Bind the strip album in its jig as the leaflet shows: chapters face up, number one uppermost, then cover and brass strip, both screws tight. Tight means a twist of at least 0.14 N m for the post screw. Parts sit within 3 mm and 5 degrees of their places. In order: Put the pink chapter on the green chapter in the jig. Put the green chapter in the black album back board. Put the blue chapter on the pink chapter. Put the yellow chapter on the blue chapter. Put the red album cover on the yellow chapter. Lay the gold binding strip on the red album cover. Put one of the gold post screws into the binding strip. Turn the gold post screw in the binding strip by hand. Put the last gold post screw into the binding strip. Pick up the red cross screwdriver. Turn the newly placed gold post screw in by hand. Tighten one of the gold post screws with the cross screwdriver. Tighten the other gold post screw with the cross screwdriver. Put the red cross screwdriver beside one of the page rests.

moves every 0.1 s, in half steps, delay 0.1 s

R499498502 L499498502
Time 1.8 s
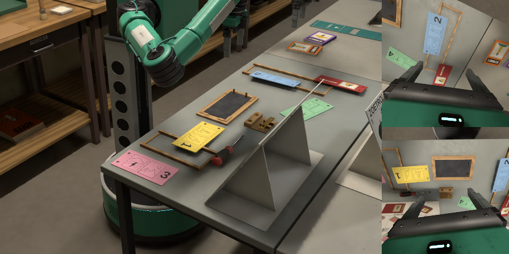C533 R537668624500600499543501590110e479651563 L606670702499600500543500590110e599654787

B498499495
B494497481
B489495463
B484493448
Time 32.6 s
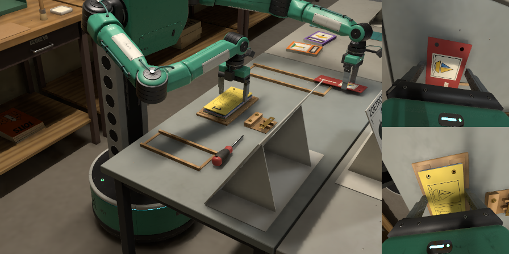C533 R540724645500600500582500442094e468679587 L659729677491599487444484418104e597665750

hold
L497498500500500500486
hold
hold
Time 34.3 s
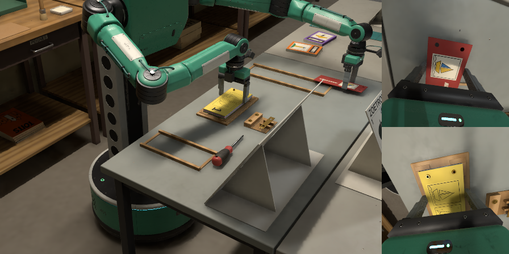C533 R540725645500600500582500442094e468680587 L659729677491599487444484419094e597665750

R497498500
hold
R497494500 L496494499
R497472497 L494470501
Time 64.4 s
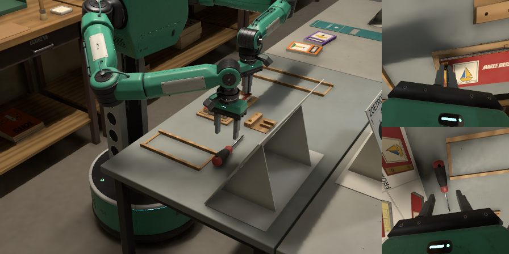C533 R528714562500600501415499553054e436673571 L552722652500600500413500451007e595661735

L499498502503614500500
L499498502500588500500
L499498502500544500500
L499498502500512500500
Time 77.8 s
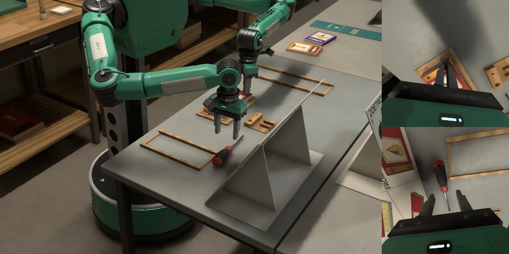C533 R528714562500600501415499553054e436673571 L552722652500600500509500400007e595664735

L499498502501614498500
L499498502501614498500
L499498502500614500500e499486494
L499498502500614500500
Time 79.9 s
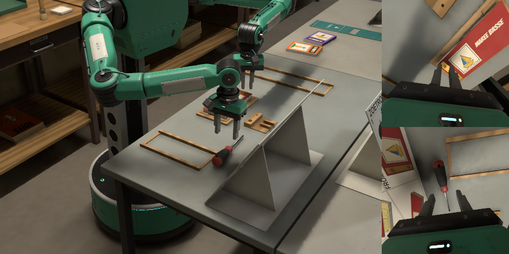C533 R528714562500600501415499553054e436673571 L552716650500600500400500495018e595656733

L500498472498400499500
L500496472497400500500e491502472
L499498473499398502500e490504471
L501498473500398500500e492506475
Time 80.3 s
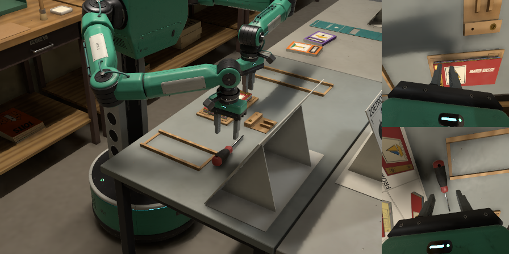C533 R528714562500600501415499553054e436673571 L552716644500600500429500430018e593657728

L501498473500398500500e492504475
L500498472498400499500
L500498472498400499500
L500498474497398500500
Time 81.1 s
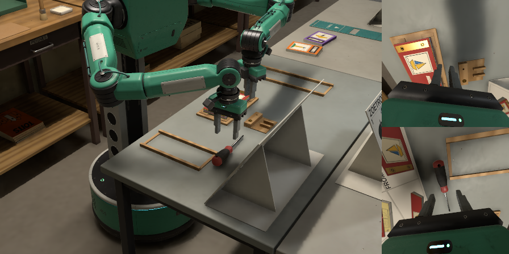C533 R528714562500600501415499553054e436673571 L553716631500600500564501423018e589660717

L500500474497400500500e489508478
L501496473497400500500e488508477
L501496473499400502500e486506473
L501498473500398500500
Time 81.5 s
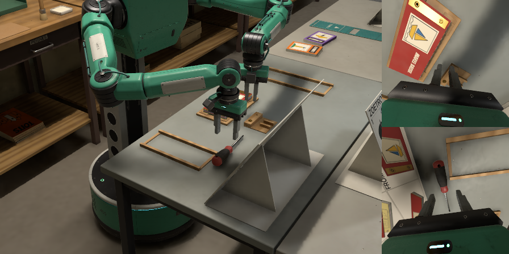C533 R528714562500600501415499553054e436673571 L553716625500600500599500486018e587661712

L500500474498398499500
L500498474498398499500
L499498473497400500500e484506475
L501498473497400500500e484502475
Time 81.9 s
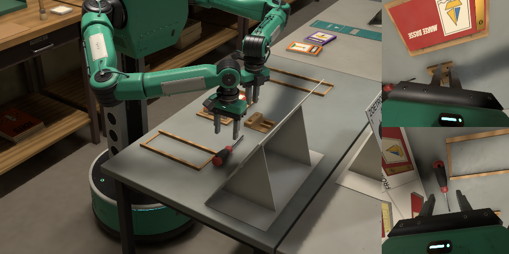C533 R528714562500600501415499553054e436673571 L553716619500600500582500557018e584662707

L501496473497400500500e483506473
L501496473497400500500e483508476
L500500474500400500500e482508478
L500500477500398500500e482508478
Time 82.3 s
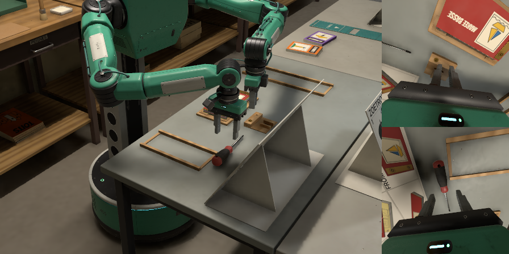C533 R528714562500600501415499553054e436673571 L553715612500600500523500597018e581663702

L499508482498416499500
L501520486498446499500
L501522493497474500500
hold
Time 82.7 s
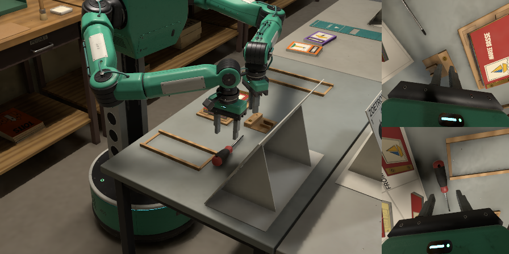C533 R528714562500600501415499553054e436673571 L553718608500600500464500593018e577665698

L500500503
L499498502500500500500
hold
hold
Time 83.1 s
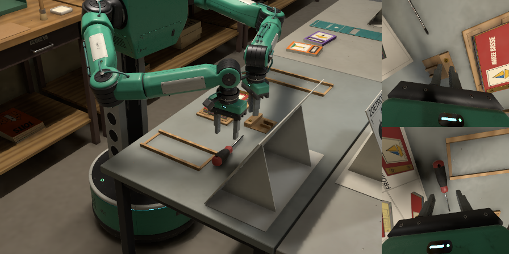C533 R528714562500600501415499553054e436673571 L553719607500600500461500592018e577666698

L496506502500500500495
L490514500
L487520497
L488520498
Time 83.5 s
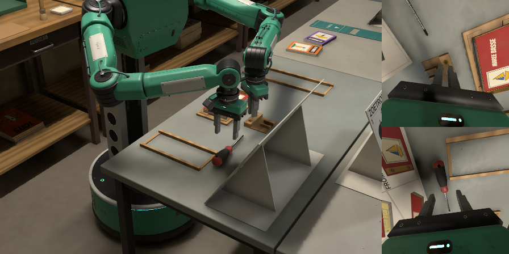C533 R528714562500600501415499553054e436673571 L552721607500600500461500592013e577667697

L492516501
L496510502
L499508502
L499506502
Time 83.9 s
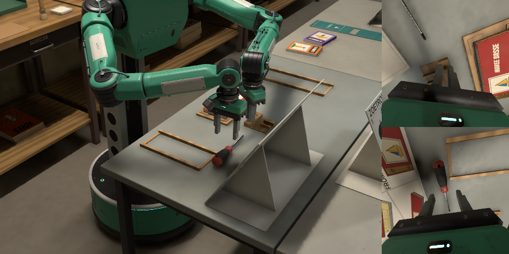C533 R528714562500600501415499553054e436673571 L551725606500600500460500592013e575669697

hold
L500500503
L500500503498500499487
hold
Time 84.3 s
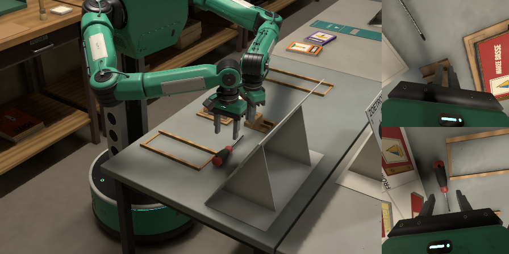C533 R528714562500600501415499553054e436673571 L551726606500600500461500592013e575670697

L500498503500500500500
hold
hold
hold
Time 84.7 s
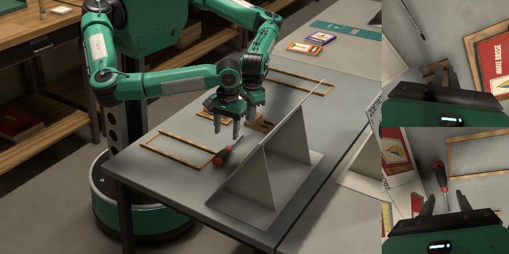C533 R528714562500600501415499553054e436673571 L551726606500600500461500592013e575670697

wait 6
L499498504
hold
hold
hold
R503518500493498502500 L499472504
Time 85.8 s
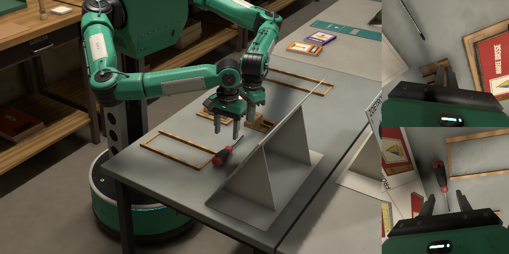C533 R528714562500600501415499553054e436673571 L551726606500600500461500592007e575670697

R506538499489498504500 L500448510e507472501
R504548501491498505500 L496448530500502500500
R504546501495498503500 L492464558
R502546501 L491480585500504500500
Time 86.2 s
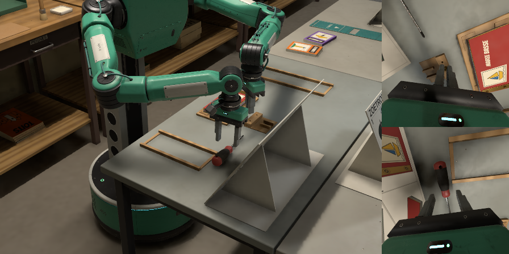C533 R529722561497600495415500552054e438675572 L550718610500600500461500592007e578666699

R500542503 L488492601500504500500
R500530503 L488500608502504501500e541508577
R500518503 L486500610502506501500e539502580
R499506502 L486500610502506501500
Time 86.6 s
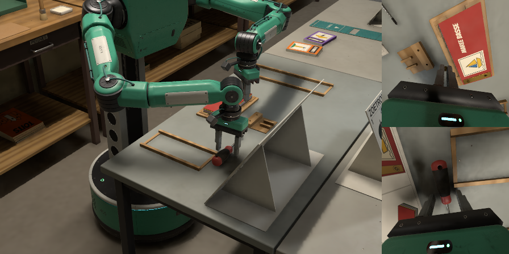C533 R529730561497600495414500552054e438678573 L548716631501600499464501593007e587667713

R499500502 L485500611502504501500
L485500611502504501500
L486502604502506501500
L490510576
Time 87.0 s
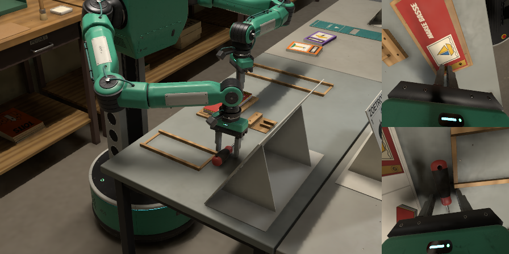C533 R529731561497600495414500552054e438679573 L545716653500600499468501595007e593668731

L495518545
L498514519
L498504506
hold
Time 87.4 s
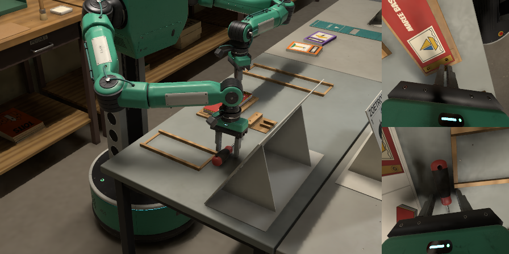C533 R529731561497600495414500552054e438679573 L544719662500600500469500595007e595670740

R499498502500500500460
R499498502500500500460
R499498502500500500460
R499498502498500499473
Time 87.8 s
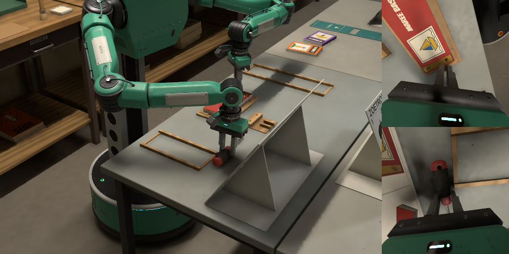C533 R529731561497600495414500552027e438679573 L544719662500600500469500595007e595670740

hold
hold
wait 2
L490500500
L483502496
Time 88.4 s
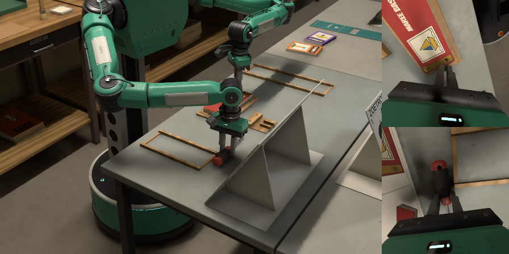C533 R529731561497600494414501552027e438679573 L544719662500600500469500595007e595670740

L481502495
L484502495
L491504498
L496506502
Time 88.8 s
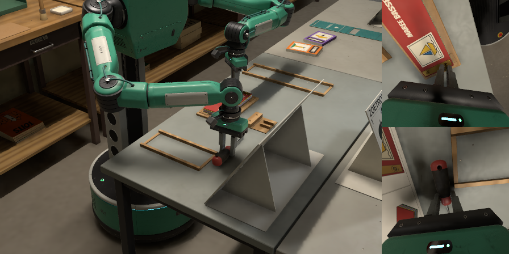C533 R529731561497600494414501552027e438679573 L541719661500600500469500595007e594670737

L499506502
L499504502
L499506502
L499508502
hold
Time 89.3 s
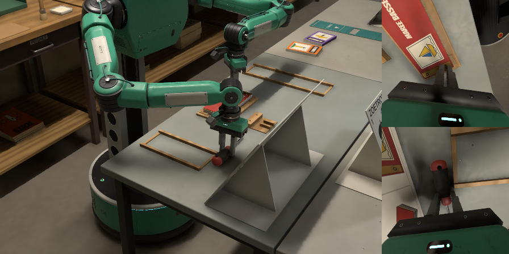C533 R529731561497600494414501552027e438679573 L541720660500600500469500595007e594671737

L499510502
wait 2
L499500502
L500494503
L505492504
L511490506
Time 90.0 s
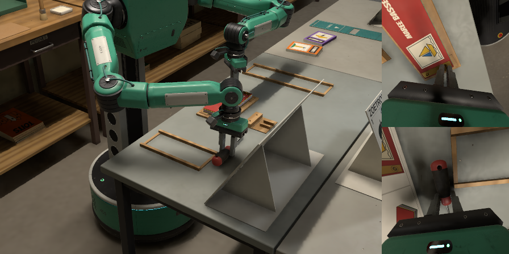C533 R529731561497600495414500552027e438679573 L541720661500600500469500595007e594671737

L515492507
L517494508
hold
L503498503
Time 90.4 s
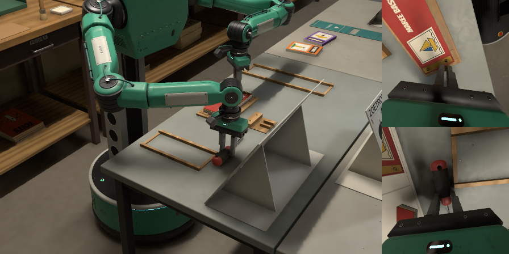C533 R529731561497600494414501552027e438679573 L544719662500600500469500595007e595670740

L499500502501500498500e501492496
hold
L499498502
L497498500
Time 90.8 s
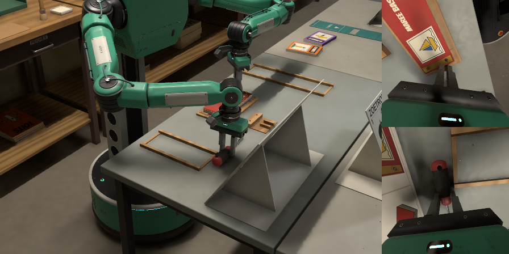C533 R529731561497600494414501552027e438679573 L544719662501600500469500595007e595669740

L491498498
L485500496
L483502496
L483504496
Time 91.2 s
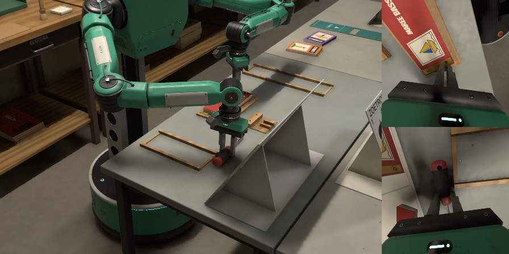C533 R529731561497600494414501552027e438679573 L542719661500600500469500595007e595669738

L490504497
L496504499
L499504502
L499504502
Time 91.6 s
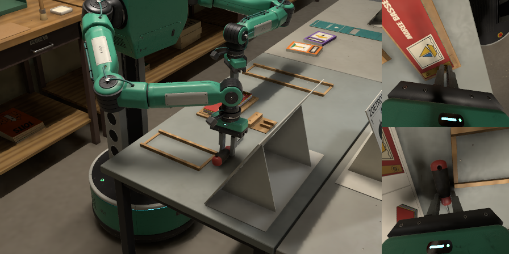C533 R529731561497600494414501552027e438679573 L541720660500600500469500595007e594670736

L499506502
L499508502
hold
L499508502499500502500
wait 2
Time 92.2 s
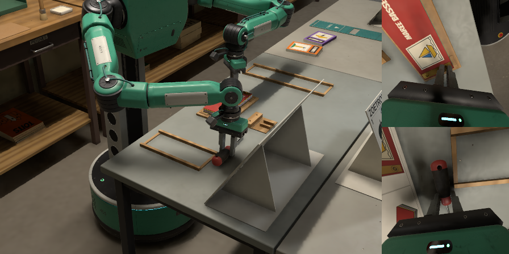C533 R529731561497600494414500552027e438679573 L540721660500600500469500595007e594671736

L500500503500546500500
L500500503501592498500
L500500503501612498500
L499500502501614498500e504480498
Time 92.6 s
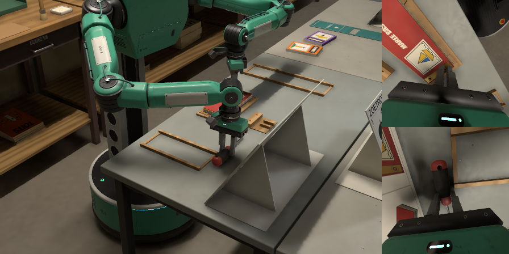C533 R529731561497600494414501552027e438679573 L540721660500600500501500600007e594670737

L499500502500614500500
L500500500500614500500
L500500500500612500500
L498500499501612498500
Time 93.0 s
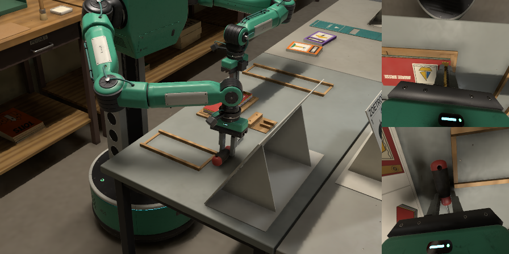C533 R529731561497600494414501552027e438679573 L541721661500600500574500567007e595667737

L497498500501614498500e502482494
L497498500500614500500
L497498500500614500500
L497498500500614500500
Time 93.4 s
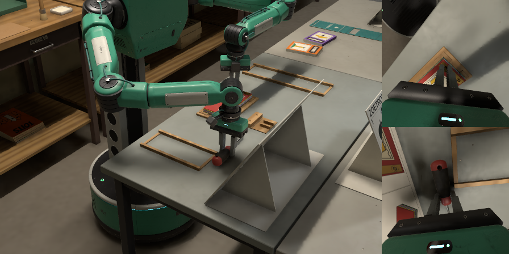C533 R529731561497600494414500552027e438679573 L541721661500600500600500491007e595663736

L496498499500614500500e501484496
L496498499500614500500
L496498499500612500500
L496498499500612500500
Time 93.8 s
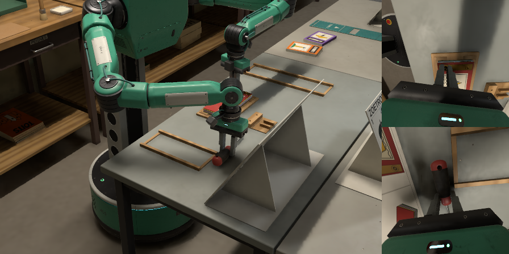C533 R529731561497600494414501552027e438679573 L541721661500600500560500420007e595660736

L494498501500614500500
L494498501500614500500e499486494
L494498501500614500500
L496498502501614498500
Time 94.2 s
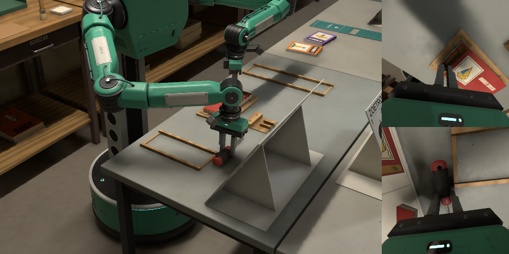C533 R529731561497600494414500552027e438679573 L541722660500600500482500402007e596658735

L495498503501614498500
L495498503502614501500
L496498505502614501500e500484497
L496498505501614498500
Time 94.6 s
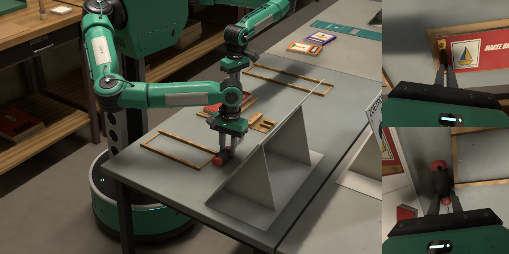C533 R529731561497600494414501552027e438679573 L541722660500600500415500447007e596657735

L496496505501614498500
L497496503503606500500
L497498503502566501500
L497496503500526500500
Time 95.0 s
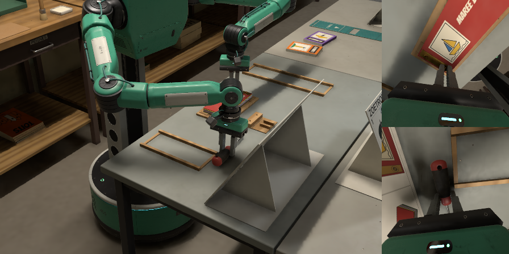C533 R529731561497600494414501552027e438679573 L541722660500600500403500525007e596654735

hold
hold
L497496503500498500515
L497496503500498500510
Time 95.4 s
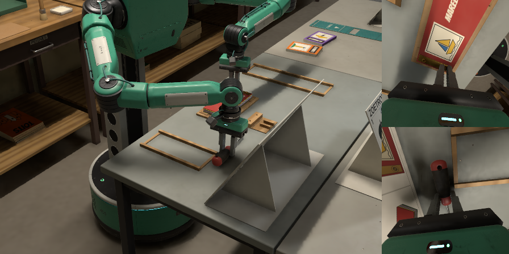C533 R529731561497600494414501552027e438679573 L541722660500600500407500536007e596654735

L499498502500492500500
L500500500500454500500
L499500502500412500500
L499498502500390500500e498506496
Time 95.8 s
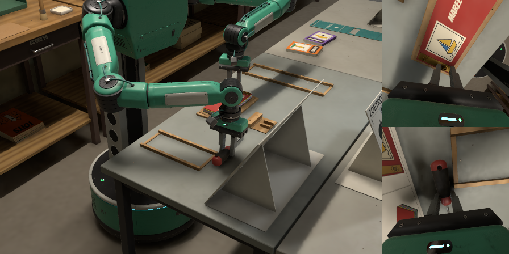C533 R529731561497600494414501552027e438679573 L541721660500600500401500514022e596655735

L500498503500386500500
L499498502498386499500
L499500502497386500500e500512503
L499498502497386500500
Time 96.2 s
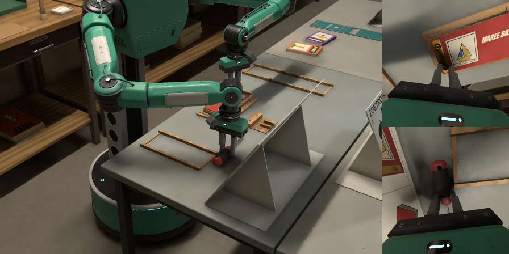C533 R529731561497600494414501552027e438679573 L541721660500600501417500445017e595656735

L500498503500386500500
L499498502500386500500e500512500
L499498502499386502500
L499500502499386502500
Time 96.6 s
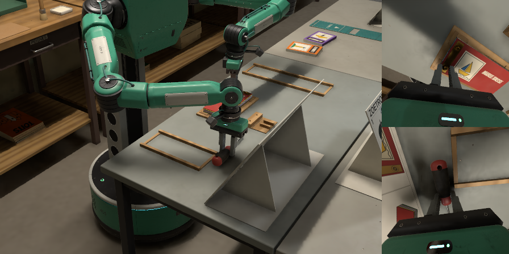C533 R529731561497600494414501552027e438679573 L541721660500600500485500401017e595658735

L499500502500388500500e500508500
L499498502500386500500
L499498502498386499500
L499498502498386499500
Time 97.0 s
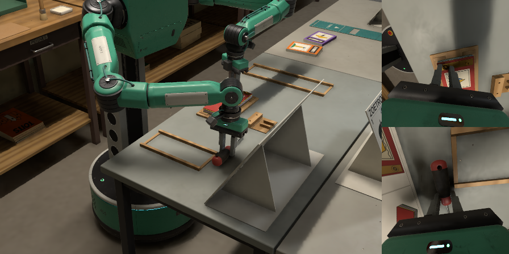C533 R529731561497600494414501552027e438679573 L541721660500600500563500422017e595660736

L499498502499386502500e499512502
L499498502499386502500
L499500502499386502500
L499500502500388500500e500516503
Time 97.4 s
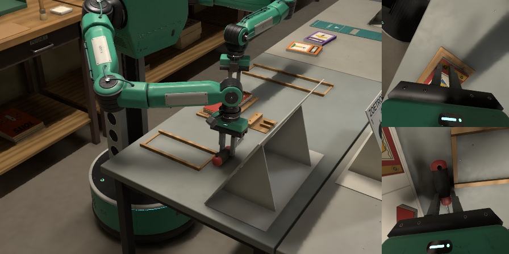C533 R529731561497600494414501552027e438679573 L541721660500600500600500494017e595663736

L500498503498386499500
L499498502498386499500e500512503
L499500502499386502500
L499498502499386502500
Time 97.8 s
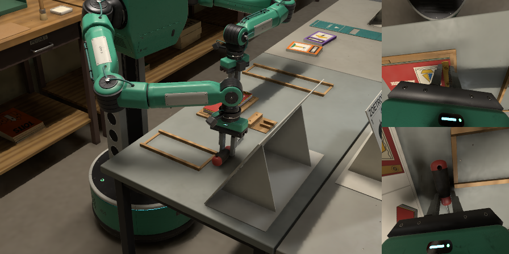C533 R529731561497600494414501552027e438679573 L541721660500600500572500570017e595666736

L499498502497386500500e497514500
L499498502498386499500
L499500502500394500500
L499500502499432502500
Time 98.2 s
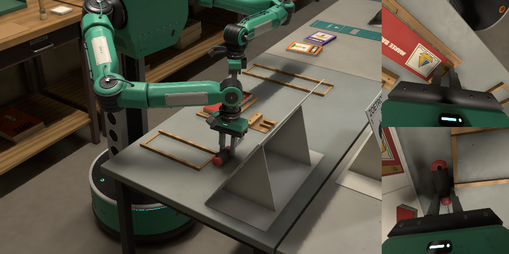C533 R529731561497600494414501552027e438679573 L541721660500600500497500600017e594669736

hold
hold
L499498502500500500483
hold
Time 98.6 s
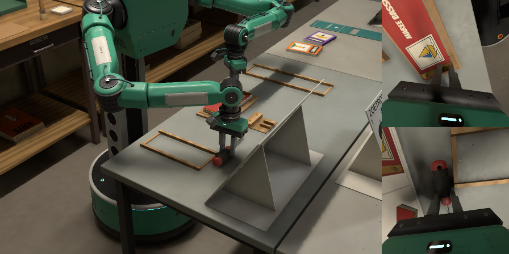C533 R529731561497600494414501552027e438679573 L541721660500600500467500594017e594672737

hold
hold
L499498502500508500500
L499498502500546500500e501486496
